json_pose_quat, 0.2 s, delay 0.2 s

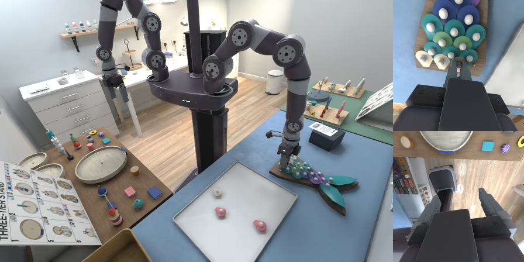R 259 -291 1098, 0 0 -100, 0 -100 0, 94. L 44 523 839, 0 2 -100, 98 -22 0, 12. Base. Camera 753 564 1489, -65 -49 -58, -55 83 -8
{"right": {"position": [0.259, -0.291, 1.098], "rotation": [0.001, -1.000, 0.000, 0.000], "gripper": 0.094}, "left": {"position": [0.044, 0.523, 0.839], "rotation": [0.005, -0.780, -0.626, -0.006], "gripper": 0.012}, "base": [0.000, 0.000, 0.000]}

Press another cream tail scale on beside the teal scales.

{"right": {"position": [0.259, -0.288, 1.099], "rotation": [0.000, -1.000, 0.000, 0.001]}, "left": {"position": [0.045, 0.522, 0.838], "rotation": [0.003, -0.779, -0.627, -0.002], "gripper": 0.024}, "base": [0.000, 0.000, -0.001]}
